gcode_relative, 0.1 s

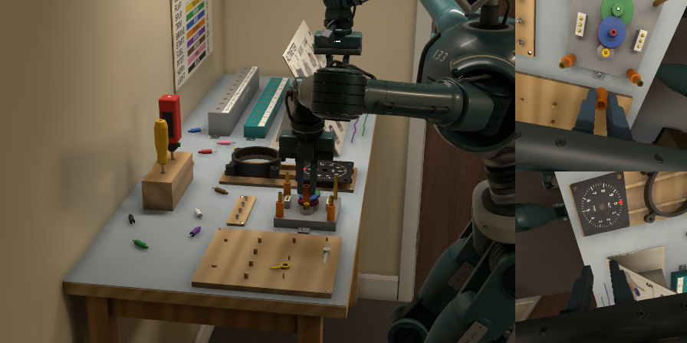R 351 -239 215, -1 -1 -100, 100 1 -1, 24. L 377 133 92, 0 0 -100, -100 -2 0, 15. Base. Camera 181 1768 809, 17 -91 -38, -98 -18 -1

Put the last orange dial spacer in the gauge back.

T2 G91 G1 X-7.8 Y-22.0 Z3.2 A0.0 B0.0 C0.0 S7.7
